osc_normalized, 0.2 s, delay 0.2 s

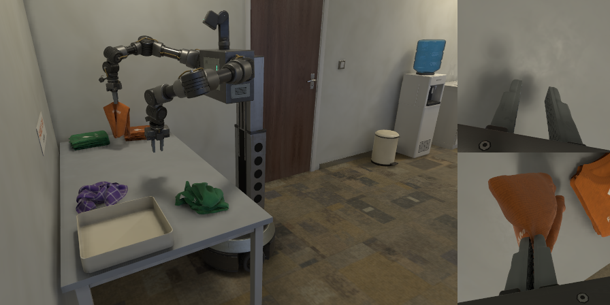R 623 -379 1084, 0 0 -100, -52 -85 0, 3. L 523 181 932, 1 -26 -97, -100 -2 -1, 28. Base. Camera 840 1627 1454, -41 -84 -36, -89 45 -2

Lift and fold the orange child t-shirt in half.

[-0.013, -0.119, -0.011, 0.005, -0.002, -0.198, 1.00, 0.000, 0.000, 0.000, 0.000, 0.000, 0.000, 0.49, 0.000, 0.000, 0.000]
